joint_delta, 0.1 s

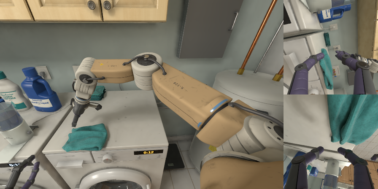R joints 105 12 -108 58 -55 10 1, 612 -127 97, 41 26 -88, -75 64 -16, 34, tips 0 -26 146, 0 25 147. L joints 9 -6 3 92 -42 -8 173, 531 64 61, 77 -63 4, -12 -8 99, 31, tips 0 24 146, 0 -24 147. Torso joints 457. Base. Head -45 31. Camera 89 -63 499, 60 -60 -52, -70 -71 0

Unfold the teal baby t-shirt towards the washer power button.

R494493497487505501497498t500501500i500499500 L504497510496469490479499t500500500i500500500 B500500500
